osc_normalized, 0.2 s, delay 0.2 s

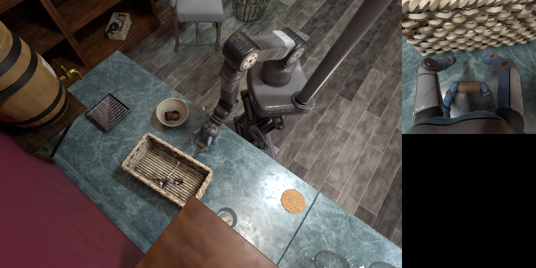R 387 258 40, 59 57 -57, 20 -79 -58, 65, tips 0 -39 123, 40 0 123, 0 40 123, -40 0 123. Camera 415 610 942, -4 -41 -91, -99 10 0

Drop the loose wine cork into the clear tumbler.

[-0.004, -0.004, 0.004, 0.000, 0.000, 0.000, 0.33, 0.000, 0.040, -0.009, -0.052, 0.000, -0.015, 0.000, -0.055, -0.013, 0.052, 0.000, -0.013]
